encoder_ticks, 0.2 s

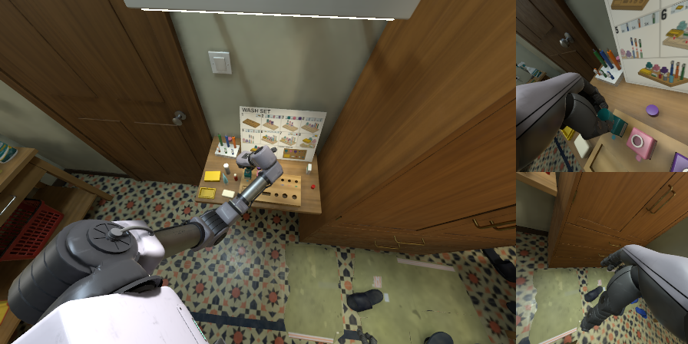R joints -41 21 129 5 -50 17, 270 -330 83, 0 0 -100, 100 0 0, 96, tips 15 -12 123, 26 105 124, 5 106 125, -16 106 122, -40 102 103. L joints 20 4 78 -34 -99 89, 496 406 125, 1 0 -100, 9 -100 0, 21, tips 15 -27 124, 22 -63 125, 5 -63 125, -12 -43 56, -28 -40 50. Torso joints 539. Base. Head 45 60. Camera 207 47 856, 35 36 -87, 71 -70 0
1579,2285,3513,2110,1481,2241,96,15,-12,123,26,105,124,5,106,125,-16,106,122,-40,102,103,2273,2088,2938,1658,926,3061,21,15,-27,124,22,-63,125,5,-63,125,-12,-43,56,-28,-40,50,539,0,0,2048,2563,2730

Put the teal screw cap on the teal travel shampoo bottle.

1579,2286,3512,2110,1481,2241,96,15,-12,123,26,105,124,5,106,125,-16,106,122,-40,102,103,2277,2087,2916,1658,903,3106,6,17,-44,120,21,-55,123,5,-55,122,-12,-43,55,-28,-40,50,539,0,0,2048,2563,2730
